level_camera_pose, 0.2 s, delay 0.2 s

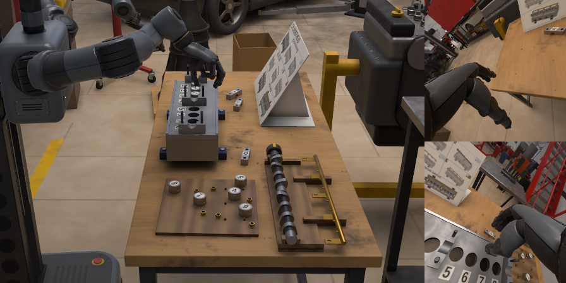R -17 638 1683, 3 100 1, 99 -3 -13, 44, tips 17 17 124, 26 77 125, 6 77 125, -13 40 66. L -252 721 2252, -1 100 0, -77 -1 -64, 96, tips 17 13 122, 29 -106 123, 6 -107 125, -18 -107 121. Base. Camera 865, 0 45 89, 100 0 0
R496660671503600501599497487044t500500500i500500500m500500500r500500500 L437680813499600500423499436096t500500500i500500500m500500500r500500500 B500500500

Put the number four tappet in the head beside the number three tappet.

R503660642506600499597494478044r500500499 L437680813499600500423500436096
